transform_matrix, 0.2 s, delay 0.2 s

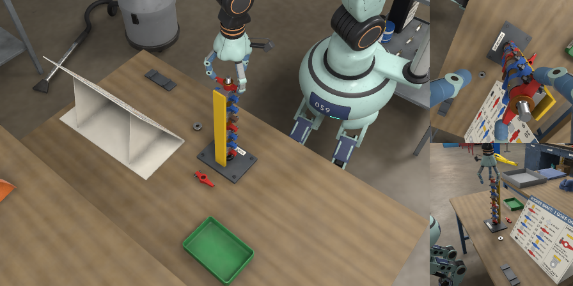R 361 -199 349, 0 0 -100, 99 -13 0, 82, tips 0 -47 147, 44 24 147, -43 25 147. Base. Camera 1076 217 1171, -49 -33 -80, -53 85 -2
matrix: 0.133 0.991 -0.001 0.361 0.991 -0.133 0.004 -0.199 0.004 -0.001 -1.000 0.349; gripper: 0.082; thumb: 0.000 -0.047 0.147; index: 0.044 0.024 0.147; middle: -0.043 0.025 0.147
base: 0.000 0.000 0.000

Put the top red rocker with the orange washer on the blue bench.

matrix: 0.124 0.992 -0.001 0.362 0.992 -0.124 0.004 -0.200 0.004 -0.002 -1.000 0.369; gripper: 0.066; index: 0.036 0.023 0.146; middle: -0.037 0.023 0.146
